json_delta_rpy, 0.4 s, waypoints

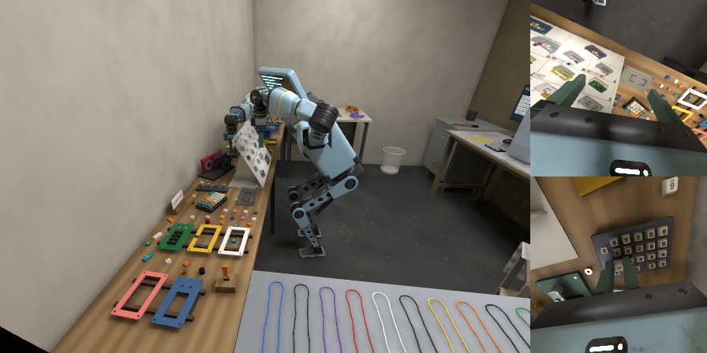R 571 -99 43, 0 0 -100, 98 -20 0, 17. L 387 355 260, 0 0 -100, 0 100 0, 110. Base. Camera 407 1476 645, -3 -89 -46, -100 4 -1

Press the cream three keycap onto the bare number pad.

{"right": {"position": {"x": 1.9, "y": 0.8, "z": -0.1}, "rotation": {"roll": 0.0, "pitch": 0.5, "yaw": -0.5}, "grip": 0.00}, "base": {"forward": -0.2, "left": 0.0, "turn_left": 0.0}}
